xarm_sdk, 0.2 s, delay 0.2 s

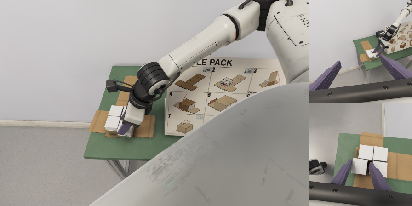R 418 -114 72, 29 31 -90, 74 -67 0, 56. L 352 244 390, 49 -70 -52, -79 -61 7, 128. Base. Head -36 52. Camera 131 -44 546, 50 -36 -79, -59 -81 0
right.set_servo_cartesian([418.2, -113.7, 72.0, 179.9, -25.2, 47.9])
right.set_gripper_position(371)
left.set_servo_cartesian([351.8, 244.5, 390.1, 172.9, -58.3, -46.6])
left.set_gripper_position(850)
base.move(0.0, 0.0, 0.0)
head.move(-36.1, 52.0)

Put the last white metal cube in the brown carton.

right.set_servo_cartesian([429.4, -123.7, 81.9, 179.9, -25.2, 47.9])
right.set_gripper_position(636)
left.set_servo_cartesian([351.8, 244.4, 390.2, 172.9, -58.3, -46.6])
base.move(-0.2, 0.0, 0.0)
